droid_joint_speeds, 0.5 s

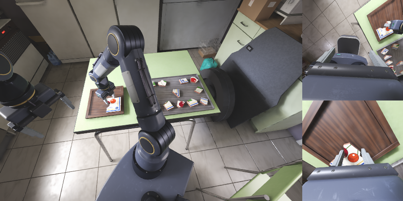R joints 12 35 -5 98 -24 44 2, 470 -328 33, 0 0 -100, -1 -100 0, 55. L joints -48 30 0 77 -13 88 51, 373 -59 318, 0 0 -100, 0 -100 0, 110. Torso joints 444. Base. Head -60 55. Camera 8 -64 686, 28 -49 -82, -87 -49 0

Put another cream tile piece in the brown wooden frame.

[-0.01, -0.11, -0.01, 0.02, 0.01, 0.07, 0.00, 0.46, 0.00, 0.00, 0.00, 0.00, 0.00, 0.00, 0.00, 0.00, 0.000, 0.000, 0.000, 0.000, 0.00, 0.00]
